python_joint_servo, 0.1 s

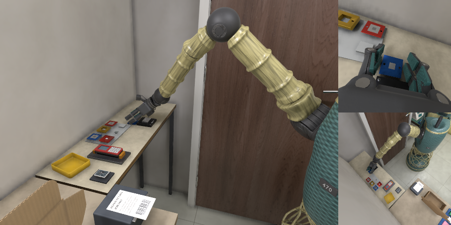R joints 137 13 -42 104 -47 26 -125, 739 -746 32, 65 -40 -64, -52 -85 0, 59. Torso joints 434. Base. Camera 825 397 548, -23 -89 -39, -97 25 1
arm.servo_j([2.390, 0.221, -0.736, 1.816, -0.823, 0.449, -2.189])
arm.gripper.move(0.059)
torso.move(0.434)
base.move(0.000, 0.000, 0.000)

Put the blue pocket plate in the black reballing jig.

arm.servo_j([2.385, 0.219, -0.739, 1.818, -0.818, 0.455, -2.191])
